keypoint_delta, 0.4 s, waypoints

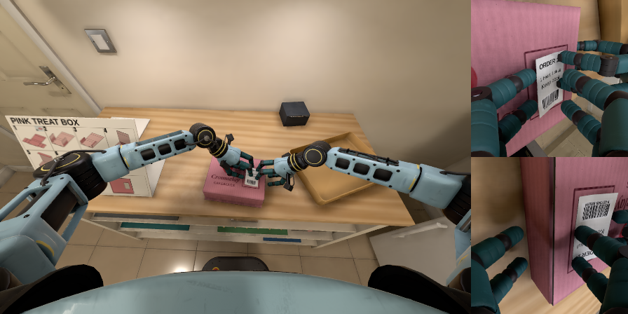R 114 569 311, -58 81 9, -80 -59 12, 49, tips 19 -33 131, 19 32 131, -19 32 131, -19 -32 131. L 40 531 315, 63 77 -10, 76 -64 -12, 25, tips 19 20 131, 19 -21 131, -19 -21 131, -19 20 131. Base. Head 0 54. Camera 616, 0 81 58, 100 0 0

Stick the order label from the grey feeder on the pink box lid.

R501504500492493500514511497t500500500i500493499m500491499r500500500 L495501501506494500500501501i500500500m500501499r500500500 B500500500
